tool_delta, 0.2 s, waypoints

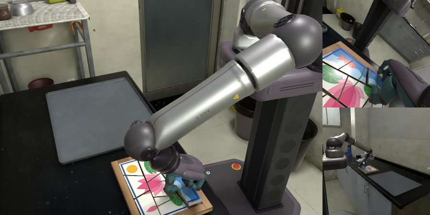R 53 597 517, -1 100 -1, 90 1 44, 23, tips 16 20 107, 17 72 107, 6 45 63, -10 43 56, -22 41 51. Base. Camera 623, 0 56 83, 100 1 0

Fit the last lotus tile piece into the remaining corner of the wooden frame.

R500500508500500502485t499506499i501493497m500500500r500500500l500500500 B500500500
